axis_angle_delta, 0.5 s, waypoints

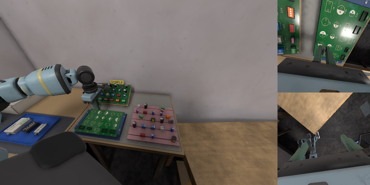R 341 -363 218, 0 0 -100, 0 -100 0, 110. L 403 465 78, 1 0 -100, -91 -41 -1, 14. Base. Head 32 36. Camera 196 46 472, 69 43 -59, 53 -85 0

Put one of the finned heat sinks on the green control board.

right position: 0.1 0.0 -0.1
left position: -1.1 6.1 0.1; rotation: -0.52 0.56 -0.65 0.6; gripper: 0.7
base: -0.1 0.0 0.0
head: -0.1 0.0
